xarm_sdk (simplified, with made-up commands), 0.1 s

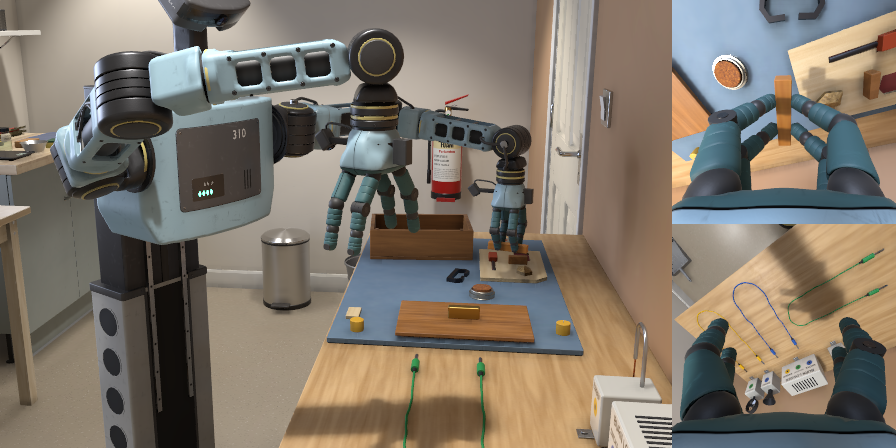R 552 -141 1135, 0 0 -100, 0 100 0, 112, tips 19 -66 131, 19 66 131, -19 66 131, -19 -66 131. L 400 566 930, 1 0 -100, -18 98 0, 11, tips 19 13 130, 19 -14 131, -19 -13 131, -19 14 131. Base. Camera 1113 -918 1393, -61 75 -25, 78 62 -1
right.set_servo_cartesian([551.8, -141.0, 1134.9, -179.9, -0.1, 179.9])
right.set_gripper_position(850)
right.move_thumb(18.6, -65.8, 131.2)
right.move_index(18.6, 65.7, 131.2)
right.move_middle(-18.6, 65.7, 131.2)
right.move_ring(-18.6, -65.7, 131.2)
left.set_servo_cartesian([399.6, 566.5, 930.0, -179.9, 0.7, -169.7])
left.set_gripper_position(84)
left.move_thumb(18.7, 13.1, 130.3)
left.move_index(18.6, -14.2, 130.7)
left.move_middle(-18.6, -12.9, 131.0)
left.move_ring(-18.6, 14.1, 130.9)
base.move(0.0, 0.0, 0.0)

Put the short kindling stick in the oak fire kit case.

right.set_servo_cartesian([551.4, -140.9, 1135.1, -180.0, -0.1, 179.9])
left.set_servo_cartesian([326.4, 586.0, 958.1, -179.7, 0.0, -185.2])
left.set_gripper_position(0)
left.move_thumb(18.7, 5.8, 127.5)
left.move_index(18.6, -2.2, 125.9)
left.move_middle(-18.6, 0.8, 125.3)
left.move_ring(-18.6, 0.9, 125.6)
base.move(-0.2, 0.2, 0.0)
